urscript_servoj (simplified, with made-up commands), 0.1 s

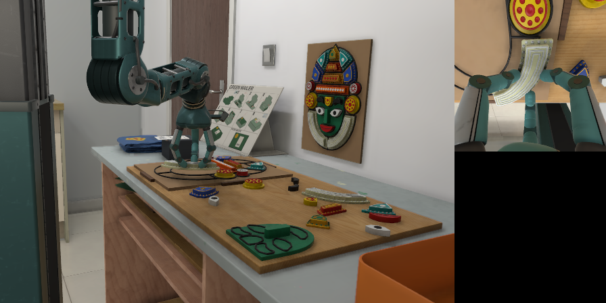R joints -49 -10 111 18 -65 152, 255 249 74, 0 -1 -100, -26 -97 1, 36, tips 0 -27 152, 23 13 151, -23 13 151. Torso joints 798. Base. Camera 67 -801 302, 25 95 -18, 97 -25 3
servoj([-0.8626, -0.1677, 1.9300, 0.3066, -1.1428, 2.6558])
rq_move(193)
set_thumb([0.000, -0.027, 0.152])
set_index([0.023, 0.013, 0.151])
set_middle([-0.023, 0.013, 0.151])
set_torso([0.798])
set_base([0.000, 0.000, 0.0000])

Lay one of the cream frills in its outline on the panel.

servoj([-0.9459, -0.1533, 1.8766, 0.2245, -1.0613, 2.7863])
rq_move(218)
set_thumb([0.000, -0.018, 0.149])
set_index([0.016, 0.009, 0.149])
set_middle([-0.015, 0.009, 0.149])
set_base([0.000, 0.000, 0.0003])
